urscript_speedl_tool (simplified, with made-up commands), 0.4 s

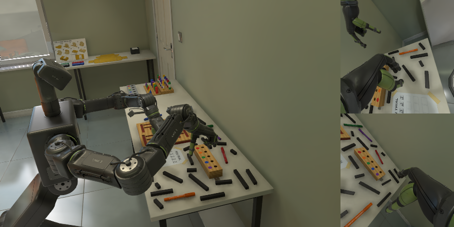R 88 608 954, 0 100 0, 83 0 56, 96, tips 15 -12 123, 24 105 124, 6 106 125, -10 40 66, -21 39 59. L -90 673 1098, 1 100 -1, -61 1 79, 26, tips 15 -26 124, 24 -67 125, 7 -67 125, -10 -40 66, -22 -39 60. Base. Camera 832, -3 42 91, 100 7 0

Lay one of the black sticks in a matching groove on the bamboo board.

right: speedl(in_tool([0.000, 0.000, 0.000, 0.00, 0.00, 0.00]), a=5)
right: rq_move(0)
right: set_thumb([0.000, 0.000, 0.000])
right: set_index([0.000, 0.000, 0.000])
right: set_middle([0.000, 0.000, 0.000])
right: set_ring([0.000, 0.000, 0.000])
right: set_little([0.000, 0.000, 0.000])
left: speedl(in_tool([0.075, -0.157, 0.097, 0.00, 0.02, 0.73]), a=5)
left: rq_move(185)
left: set_thumb([0.000, 0.000, 0.000])
left: set_index([0.000, 0.000, 0.000])
left: set_middle([0.000, 0.000, 0.000])
left: set_ring([0.000, 0.000, 0.000])
left: set_little([0.000, 0.000, 0.000])
set_base([0.000, 0.000, 0.000])
